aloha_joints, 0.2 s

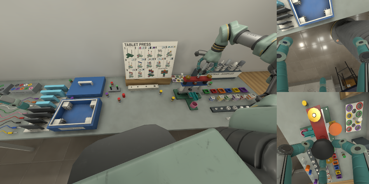R joints 117 72 -122 70 -113 105 -156, 446 -607 274, -1 0 -100, 49 -87 -1, 48, tips 0 -32 146, 28 15 146, -28 16 146. L joints 131 67 -95 122 -111 139 -83, 328 329 451, 0 0 -100, 0 -100 0, 142, tips 0 82 147, 71 -41 147, -71 -41 147. Torso joints 471. Base. Camera 97 -25 681, 59 -20 -78, -31 -95 0
[2.287, 1.165, -1.664, 2.131, -1.939, 2.417, -1.449, 1.00, 0.000, 0.082, 0.147, 0.071, -0.041, 0.147, -0.071, -0.041, 0.147, 2.041, 1.258, -2.137, 1.229, -1.975, 1.831, -2.731, 0.34, 0.000, -0.032, 0.146, 0.028, 0.015, 0.146, -0.028, 0.016, 0.146, 0.471, 0.000, 0.000, 0.000]

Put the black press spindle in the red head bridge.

[2.287, 1.165, -1.664, 2.131, -1.939, 2.417, -1.449, 1.00, 0.000, 0.082, 0.147, 0.071, -0.041, 0.147, -0.071, -0.041, 0.147, 1.996, 1.262, -2.125, 1.231, -1.953, 1.782, -2.708, 0.23, 0.000, -0.018, 0.141, 0.010, 0.006, 0.138, -0.009, 0.006, 0.139, 0.471, 0.000, 0.000, 0.000]
